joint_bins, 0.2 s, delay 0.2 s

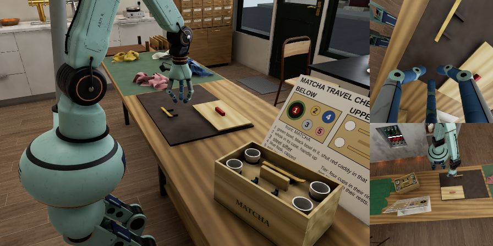R joints -17 10 125 -5 38 19, 339 107 133, -2 -1 -100, 100 4 -2, 27, tips 0 -22 147, 19 10 147, -19 11 147. Torso joints 255. Base. Camera -55 -878 583, 34 82 -47, 92 -39 -2

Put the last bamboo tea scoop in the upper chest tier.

109 145 120 122 122 154 48 128 128 128 128 128 128 128 128 128 128 128 128 128
